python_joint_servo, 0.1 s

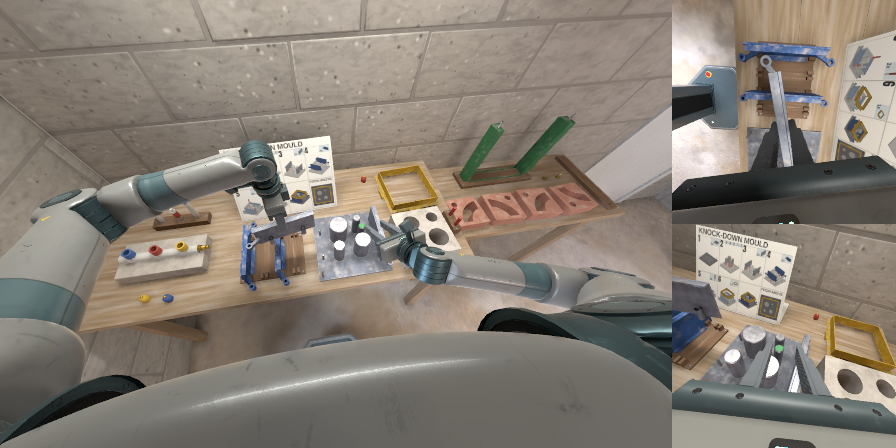R joints 16 54 -64 136 -15 -63 -111, 491 -201 988, 80 21 -57, 26 -97 0, 43. L joints 65 30 -81 110 69 -94 0, 531 100 1015, -1 0 -100, 98 22 -1, 18. Torso joints 906. Base. Head -9 57. Camera 125 -11 1617, 53 -8 -84, -15 -99 0
right.servo_j([0.274, 0.945, -1.116, 2.381, -0.256, -1.108, -1.930])
right.gripper.move(0.043)
left.servo_j([1.141, 0.518, -1.409, 1.915, 1.204, -1.637, 0.003])
left.gripper.move(0.018)
torso.move(0.906)
base.move(0.000, 0.000, 0.000)
head.move(-0.152, 0.998)

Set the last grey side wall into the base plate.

right.servo_j([0.273, 0.946, -1.116, 2.381, -0.258, -1.107, -1.930])
left.servo_j([1.165, 0.497, -1.435, 1.910, 1.211, -1.623, -0.195])
left.gripper.move(0.000)
head.move(-0.150, 0.997)
